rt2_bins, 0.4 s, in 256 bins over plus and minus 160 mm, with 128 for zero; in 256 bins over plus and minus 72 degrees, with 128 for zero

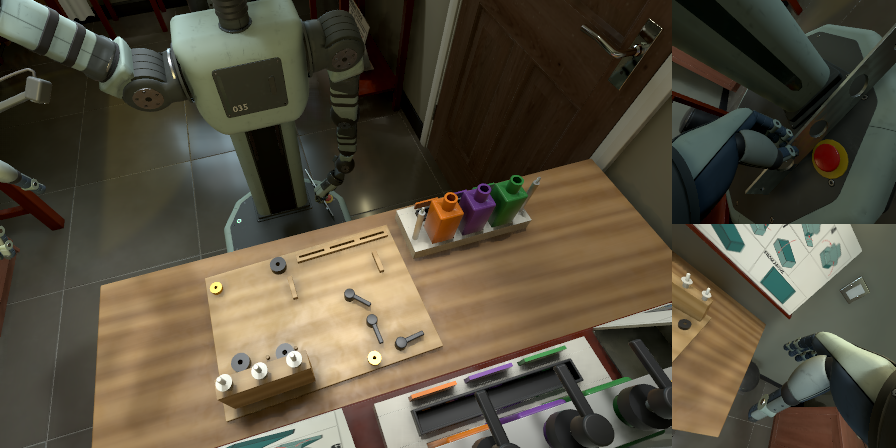R 475 -330 1138, 1 1 -100, 96 -29 0, 81, tips 13 -10 103, 18 89 104, 3 90 105, -11 90 102. L -52 164 287, 0 1 -100, -14 99 1, 0, tips 13 -35 104, 20 -46 105, 5 -45 105, -8 -34 48. Base. Camera 852 -3 1536, -52 12 -84, 28 96 -3

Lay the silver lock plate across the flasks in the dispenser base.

0 128 128 128 128 128 128 0 128 128 128 128 128 128 128 128 128 128 128 128 129 126 140 127 128 128 255 128 128 128 128 128 128 128 128 128 128 127 127 128 128 128
